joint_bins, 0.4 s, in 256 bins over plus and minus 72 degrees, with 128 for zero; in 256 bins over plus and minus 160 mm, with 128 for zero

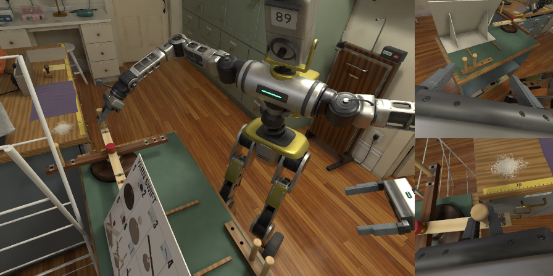R joints 66 100 -83 96 -111 32 32, 433 -604 141, 65 -24 -72, -34 -94 0, 17. L joints 60 110 -64 109 -22 63 -85, 351 365 285, 41 -77 -49, -90 -43 -7, 110. Torso joints 407. Base. Camera 873 289 783, -63 -45 -63, -62 79 5

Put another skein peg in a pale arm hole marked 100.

128 128 128 128 128 127 128 0 128 128 128 128 128 128 128 255 128 128 128 128
